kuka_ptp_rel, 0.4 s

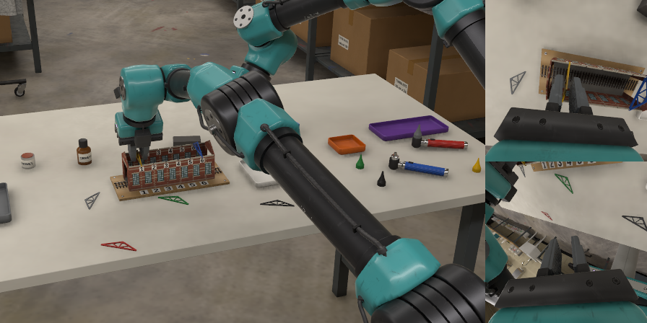R joints -10 45 76 21 55 18, 711 -84 188, 3 61 -79, -34 -74 -58, 20. L joints -16 74 40 -20 53 -1, 891 33 87, 31 -13 -94, -40 -92 -1, 14. Camera -307 872 784, 64 -62 -45, -69 -72 1

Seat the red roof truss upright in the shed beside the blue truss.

R: GRIP(19.9)
L: PTP_REL {A1 -0.40, A2 -1.16, A3 -0.66, A4 0.55, A5 2.10, A6 -0.92}
